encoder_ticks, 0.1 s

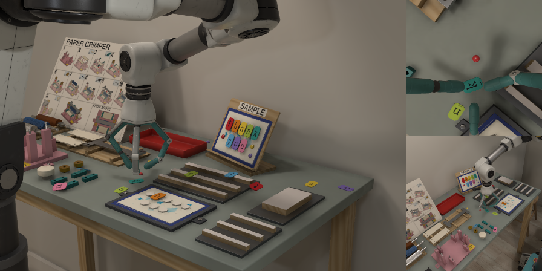R joints 83 14 -110 83 -93 65 -24, 479 64 8, -1 5 -100, 7 -100 -5, 32, tips 0 -22 168, 20 11 168, -19 11 167. Torso joints 454. Base. Camera -518 -753 510, 81 51 -29, 53 -85 0
2996,2212,796,2987,988,2789,1775,32,0,-22,168,20,11,168,-19,11,167,454,0,0,2048

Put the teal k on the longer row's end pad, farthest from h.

2980,2206,790,2971,979,2777,1770,31,0,-22,168,19,11,168,-19,11,168,454,0,0,2048
